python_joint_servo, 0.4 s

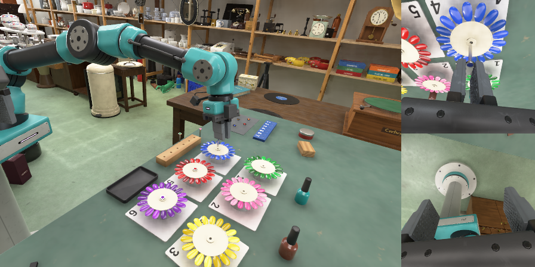R joints -12 15 118 -24 55 28, 504 -254 223, 0 0 -100, 0 -100 0, 94. L joints -13 72 32 -14 70 -27, 876 88 96, 17 -15 -97, 68 74 0, 11. Camera 890 -495 401, -12 88 -47, 98 17 7
right.servo_j([-0.218, 0.261, 2.051, -0.424, 0.953, 0.487])
right.gripper.move(0.094)
left.servo_j([-0.233, 1.258, 0.555, -0.244, 1.218, -0.469])
left.gripper.move(0.011)

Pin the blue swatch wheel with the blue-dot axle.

left.servo_j([-0.232, 1.267, 0.544, -0.245, 1.218, -0.471])
left.gripper.move(0.000)
